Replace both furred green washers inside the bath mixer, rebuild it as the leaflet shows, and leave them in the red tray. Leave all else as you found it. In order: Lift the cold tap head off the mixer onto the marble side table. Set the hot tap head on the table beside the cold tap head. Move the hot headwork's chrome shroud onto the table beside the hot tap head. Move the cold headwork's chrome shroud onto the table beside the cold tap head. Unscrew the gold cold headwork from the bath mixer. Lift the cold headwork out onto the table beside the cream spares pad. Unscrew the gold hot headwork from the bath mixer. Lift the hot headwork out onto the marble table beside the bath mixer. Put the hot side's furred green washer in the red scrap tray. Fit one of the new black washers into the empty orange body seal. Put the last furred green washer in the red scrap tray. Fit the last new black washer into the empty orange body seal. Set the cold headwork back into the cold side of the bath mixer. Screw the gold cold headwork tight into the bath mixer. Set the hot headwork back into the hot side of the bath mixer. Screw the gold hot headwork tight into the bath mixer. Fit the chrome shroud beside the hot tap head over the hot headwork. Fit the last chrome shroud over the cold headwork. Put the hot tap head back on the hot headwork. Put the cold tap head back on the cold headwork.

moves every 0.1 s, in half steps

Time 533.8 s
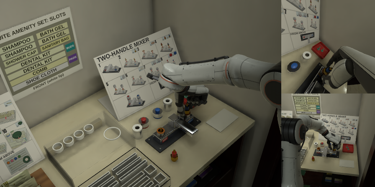C540 R535720486501600499556501583022t521537676i522597678m509562602r486557593l470555584e579611387

R502496498502404502500m500500503r500500501
R502496498502418502500m500500503
R504494498502438504500
R502496498502452504500
R502496500502456504500
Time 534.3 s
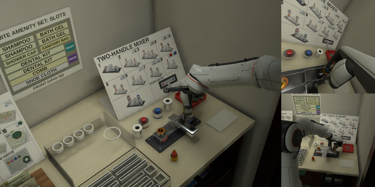C540 R535719485501600499494501600022t521537676i522597678m509562605r486557593l470555584e590606377

R502498500500456504500
R504496500500460502500
R504496500500466502500
R502496500500470502500
R502498502500472502500
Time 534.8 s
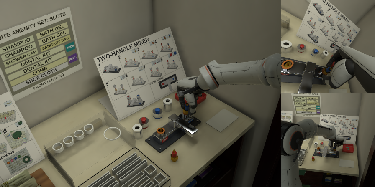C540 R535719485501600500461501592022t521537676i522597678m509562605r486557593l470555584e593605376

R502498502500472502500
R502498502500470502500
R502498500500470502500
R502498500498468502500
R500498498498464502500
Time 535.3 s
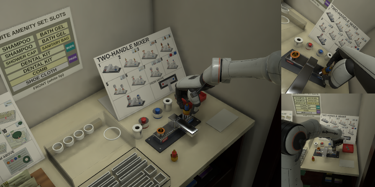C540 R535719485501600500433501574022t521537676i522597678m509562605r486557593l470555584e594606380

R500498500500462502500
R500498500500460502500
R500498500498462502500
R502498500498458504500
R502500500498444502500
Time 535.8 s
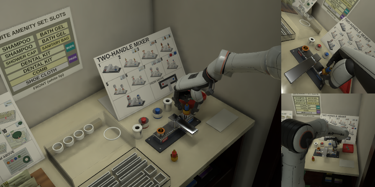C540 R535719485500600501411500546022t521537676i522597678m509562605r486557593l470555584e594607385

R502500500498430502500
R500500500498418502500t500503500i499497500
R500500500496410500500t500502500i500498500
R500498500496406500500t500501500
R502500500496418500500t500503500i500495500
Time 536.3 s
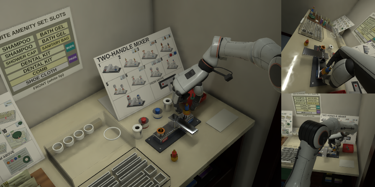C540 R535719486499600502405500467019t521539676i522595678m509562605r486557593l470555584e590617405

R502500498496438500500
R502500498496466498500t500503500i500495500
Rt500503500i500495500
R502500498496498498500t500503500i500495500
Rt500503500i500499500
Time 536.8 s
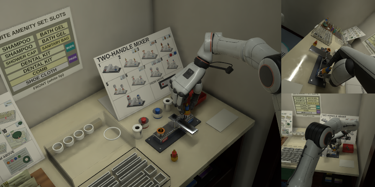C540 R535719486500600500415500447011t522543676i522588679m509562605r486557593l470555584e587623413

Rt500500501
Rt500505499i501491498m500500499r500500499l500500499
Rt501513496i503483495m500499495r500500496l500500497
Rt502519494i504479493l501500496
Ri503480493m500500495r500500496l501501496
Rt502519494i503480493m500500495r500500496l501501496
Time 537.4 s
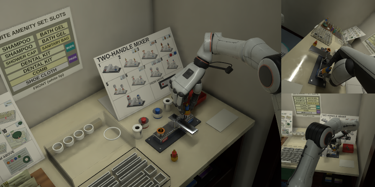C540 R535719485500600499415500447008t522545676i522586678m509562599r486557588l470556580e587623413

Rm500500496r500500496l501501497
Rm500500496r499501496l500501497
Rm500500496r499501496l500501497
R502498498500504500500m500500496r500501496l500501497
R502498498502526500500m500500496r500501497l500501497
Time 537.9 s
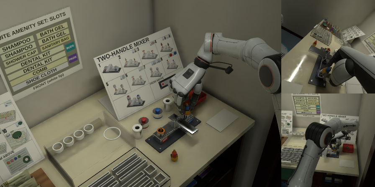C540 R535719486500600499413499451008t521545676i523586678m510562593r486558582l470558574e587623413

R502498500502550500500
R502498500500574500500m500501497r499502498l500501498
R502498500502592500500
R502498498502594500500
R504498498504588500500
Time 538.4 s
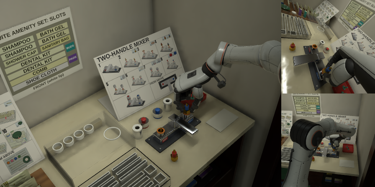C540 R535719486500600498403500523009t521545676i523586678m510563589r486560580l469559572e593612397

R504498498504580500500
R502496498504562500500
R502498498504548498500
R502498496504540498500
R502498496502540498500
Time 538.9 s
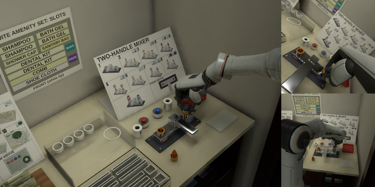C540 R535719486500600499427500568009t521545676i523586678m510563589r486560580l469559572e594607383

R502498498502540498500
R502498498502538498500
R502498496502532498500
R502498496502530498500
R502498498502530500500
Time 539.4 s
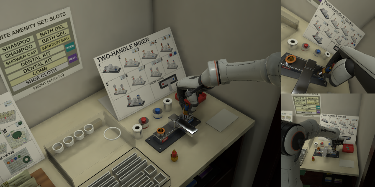C540 R536719486500600500453500588009t521545676i523586678m510563589r486560580l469559572e594605377

R500498498500530500500t503519495m499501500r500501499
R500498496500530498500
R500498496500530498500
R500498498500532498500
R500498498500538498500
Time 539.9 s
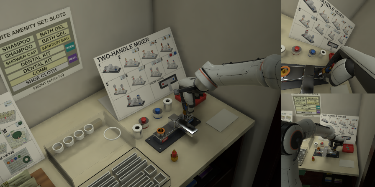C540 R536719486499600499480501598009t521545676i523586678m509564589r486561579l469559572e593605376

R500498496502542498500
R500498498502544498500
R500498498500546498500t504519494i502480494
R500498498500556498500
R500500498500574498500
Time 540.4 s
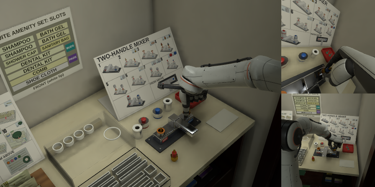C540 R536719485499600500528500596009t523545676i522586678m509564589r486561579l469559572e588606378

R500498498500590498500
R498498498500598496500
R498500500498600496500
R498500500498600498500
R500498500498602498500
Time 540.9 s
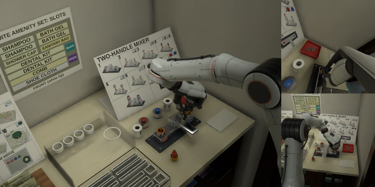C540 R536719485500600501593500536009t522545676i522586678m509564589r486561579l469559572e572616394

R500500500498606498500
R500500500498604500500t503518495i503483495
R500498500498592500500t501508498i501492498
R500500502498574500500t500499500i500499500
R500500502498544500500t500499500i500501500
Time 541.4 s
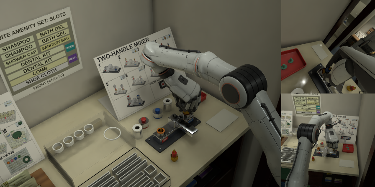C540 R535719485501600501590500456011t522544677i522588679m509564589r486561579l469559572e563633412

Rt501498500i500501500
R502500498498486502500t501498500i500501499
R502500500500458502500t500496500i499503499
R500496500500430502500t499493500i499509499m500497505r500500504l501498505
R500496498500408500500t499495500i499507500m500499505r500498505l500498504
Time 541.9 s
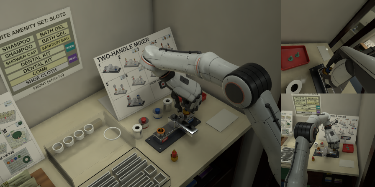C540 R535720486500600499600500490020t522537677i521595678m509562592r486560582l469558575e564629409

R502494498502396500500i500504500m500499510r500497510l501498508
R502494498502396502500m500500507r500499506l501499504
R500496498502398502500m500500504r500500505
R500496498502400500500i500499500m500500503r500500503l500500502
R500496496502400502500m500500503r500499504
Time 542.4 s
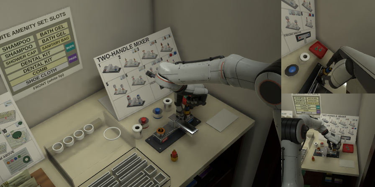C540 R535719486501600499564500576023t521536677i522598678m509561601r486558591l469556581e577612389

R502496496502404504500m500500503l500500502
R502496498502408504500m500500503l501500502
R504494498502426502500m500500503r500500501l501500502
R504494498502446502500m500501503l501500502
R502496500502454504500
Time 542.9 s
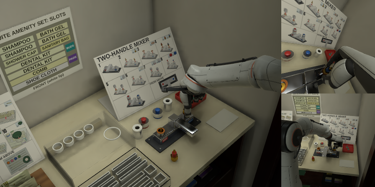C540 R535719485501600499499501600023t521536677i522597678m509561605r486557594l470556584e590606377

R502498500500458504500l500499501
R502498500500458504500
R502496500500462502500
R502496502500468502500
R502498500500470502500
